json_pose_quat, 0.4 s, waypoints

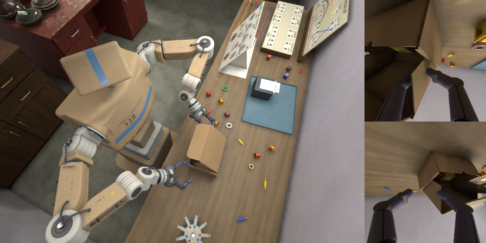R 459 -164 934, 58 47 -67, -45 86 22, 51, tips 0 -35 146, 0 33 146. L 487 88 908, 79 -36 -49, 28 93 -23, 0, tips 0 10 144, 0 -6 145. Base. Camera 513 -301 1785, -20 39 -90, 91 41 -3
{"right": {"position": [0.459, -0.164, 0.934], "rotation": [0.360, -0.176, 0.895, 0.193], "gripper": 0.051, "thumb": [0.000, -0.035, 0.146], "index": [0.000, 0.033, 0.146]}, "left": {"position": [0.487, 0.088, 0.908], "rotation": [0.475, 0.067, 0.860, -0.173], "gripper": 0.000, "thumb": [0.000, 0.010, 0.144], "index": [0.000, -0.006, 0.145]}, "base": [0.000, 0.000, 0.000]}

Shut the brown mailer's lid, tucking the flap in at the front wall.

{"right": {"position": [0.461, -0.171, 0.968], "rotation": [0.353, -0.436, 0.805, 0.194], "thumb": [0.000, -0.034, 0.146]}, "left": {"position": [0.488, 0.088, 0.905], "rotation": [0.472, 0.069, 0.862, -0.172], "thumb": [0.000, 0.004, 0.143], "index": [0.000, 0.009, 0.137]}}
